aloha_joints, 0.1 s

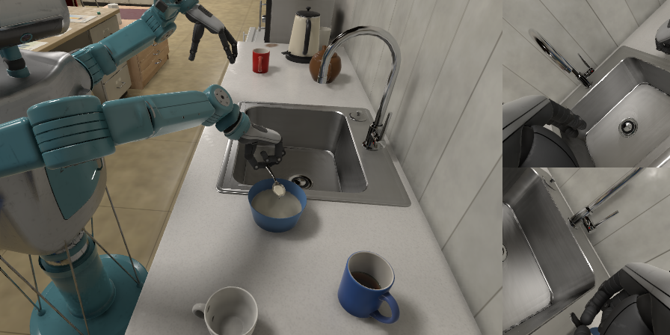R joints 126 8 -116 79 -107 51 -121, 658 -1 78, 19 -11 -98, 92 36 14, 0, tips 18 36 106, 19 54 108, 6 38 69. L joints 122 59 -64 113 86 -103 52, 473 277 249, 0 0 -100, -100 0 0, 96, tips 15 12 123, 21 -106 124, 4 -106 125. Torso joints 220. Camera 651 -619 560, -5 79 -61, 100 8 3
[2.129, 1.037, -1.125, 1.981, 1.507, -1.804, 0.905, 1.00, 0.015, 0.012, 0.123, 0.021, -0.106, 0.124, 0.004, -0.106, 0.125, 2.193, 0.138, -2.029, 1.371, -1.868, 0.899, -2.103, 0.00, 0.018, 0.036, 0.106, 0.019, 0.054, 0.108, 0.006, 0.038, 0.069, 0.220]

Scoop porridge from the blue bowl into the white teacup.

[2.129, 1.037, -1.124, 1.981, 1.508, -1.804, 0.905, 1.00, 0.015, 0.012, 0.123, 0.021, -0.106, 0.124, 0.004, -0.106, 0.125, 2.194, 0.135, -2.028, 1.370, -1.867, 0.902, -2.102, 0.00, 0.018, 0.040, 0.104, 0.020, 0.050, 0.106, 0.006, 0.038, 0.069, 0.220]
